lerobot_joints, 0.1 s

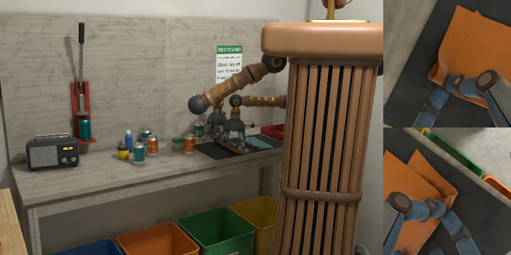R joints -38 57 -73 66 53 -91 -22, 326 438 40, -1 -1 -100, -52 86 -1, 0, tips 0 -16 175, 115 0 177, 1 2 172, -115 0 177. L joints 100 59 -103 110 56 -90 130, 466 562 40, 0 0 -100, 45 -90 0, 0, tips 0 10 176, 129 0 171, 0 -9 175, -115 0 177. Torso joints 516. Base. Camera -1853 336 739, 95 16 -26, 17 -99 1
{"right_j1.pos": -37.7, "right_j2.pos": 56.5, "right_j3.pos": -73.0, "right_j4.pos": 66.3, "right_j5.pos": 53.3, "right_j6.pos": -90.5, "right_j7.pos": -22.1, "right_grip.pos": 0, "right_thumb_x.pos": 0.0, "right_thumb_y.pos": -16.2, "right_thumb_z.pos": 174.8, "right_index_x.pos": 115.0, "right_index_y.pos": 0.0, "right_index_z.pos": 176.6, "right_middle_x.pos": 0.5, "right_middle_y.pos": 2.1, "right_middle_z.pos": 171.7, "right_ring_x.pos": -115.4, "right_ring_y.pos": 0.0, "right_ring_z.pos": 176.5, "left_j1.pos": 100.0, "left_j2.pos": 58.9, "left_j3.pos": -102.6, "left_j4.pos": 110.4, "left_j5.pos": 56.2, "left_j6.pos": -90.3, "left_j7.pos": 130.3, "left_grip.pos": 0, "left_thumb_x.pos": 0.0, "left_thumb_y.pos": 10.0, "left_thumb_z.pos": 175.8, "left_index_x.pos": 128.6, "left_index_y.pos": 0.0, "left_index_z.pos": 171.4, "left_middle_x.pos": 0.1, "left_middle_y.pos": -9.3, "left_middle_z.pos": 174.7, "left_ring_x.pos": -115.4, "left_ring_y.pos": -0.1, "left_ring_z.pos": 177.3, "t1.pos": 515.9, "forward.pos": 0.0, "left.pos": 0.0, "turn_left.pos": 0.0}

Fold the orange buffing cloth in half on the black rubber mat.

{"right_j1.pos": -40.1, "right_j2.pos": 56.6, "right_j3.pos": -72.5, "right_j4.pos": 63.8, "right_j5.pos": 53.0, "right_j6.pos": -89.0, "right_j7.pos": -22.0, "right_grip.pos": 0, "right_thumb_x.pos": 0.0, "right_thumb_y.pos": -12.4, "right_thumb_z.pos": 172.6, "right_index_x.pos": 115.1, "right_index_y.pos": 0.0, "right_index_z.pos": 176.6, "right_middle_x.pos": 0.4, "right_middle_y.pos": -2.8, "right_middle_z.pos": 168.5, "right_ring_x.pos": -115.0, "right_ring_y.pos": 0.0, "right_ring_z.pos": 176.7, "left_j1.pos": 101.7, "left_j2.pos": 59.2, "left_j3.pos": -103.6, "left_j4.pos": 109.7, "left_j5.pos": 56.2, "left_j6.pos": -89.1, "left_j7.pos": 127.0, "left_grip.pos": 0, "left_thumb_x.pos": 0.0, "left_thumb_y.pos": 3.0, "left_thumb_z.pos": 171.8, "left_index_x.pos": 128.9, "left_index_y.pos": 0.0, "left_index_z.pos": 171.2, "left_middle_x.pos": 0.1, "left_middle_y.pos": 0.5, "left_middle_z.pos": 168.7, "left_ring_x.pos": -115.4, "left_ring_y.pos": -0.1, "left_ring_z.pos": 177.3, "t1.pos": 516.0, "forward.pos": 0.0, "left.pos": -0.1, "turn_left.pos": 0.0}
